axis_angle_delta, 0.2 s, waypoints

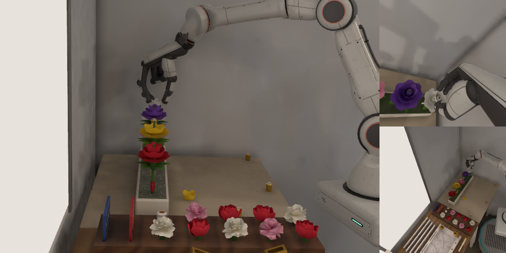R 590 -458 230, -1 1 -100, 78 -63 -1, 32, tips 21 39 177, 34 92 178, 9 93 178, -14 58 87, -31 57 79. Base. Camera 1030 1157 553, -32 -92 -24, -95 31 5

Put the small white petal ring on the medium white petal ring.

position: 0.8 -0.7 -0.3; rotation: -0.32 -0.10 -0.94 1.3; gripper: 1.7; thumb: 0.1 0.5 -0.1; index: 0.0 -0.3 -0.1; middle: 0.0 -0.3 -0.1; ring: 0.0 0.0 0.0; little: 0.1 -0.1 0.1
base: 0.0 0.0 0.0
